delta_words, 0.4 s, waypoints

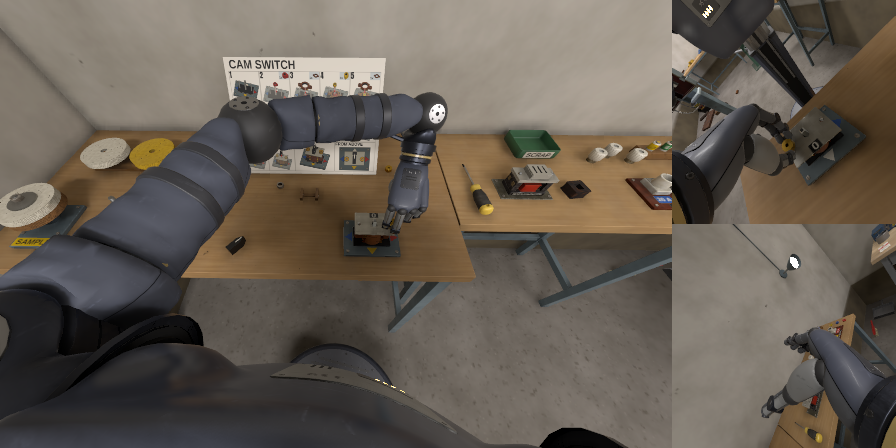R 505 65 121, -20 4 98, 98 0 20, 96, tips 15 -12 123, 21 106 124, 4 106 125, -13 107 122, -28 104 102. L 126 445 313, 0 100 0, 23 0 97, 18, tips 16 -31 124, 24 -63 124, 6 -64 125, -10 -43 56, -22 -42 51. Head 14 56. Camera 1393, 0 83 56, 100 0 0

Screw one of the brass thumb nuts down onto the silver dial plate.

R left 1 tipaway 0 L left 2 near 1 ccw 49 open 6t501504500i500497499m500497500r500501501l501501501 E499500
